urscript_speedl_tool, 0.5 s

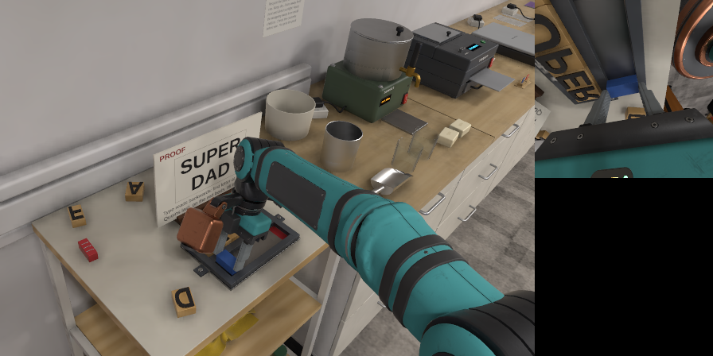R -2 715 648, -20 96 -21, 73 0 -68, 50. Camera 759, 7 61 79, 99 -11 0

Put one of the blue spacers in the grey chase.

speedl(in_tool([-0.001, -0.001, 0.017, 0.00, 0.00, 0.00]), a=5)
rq_move(162)
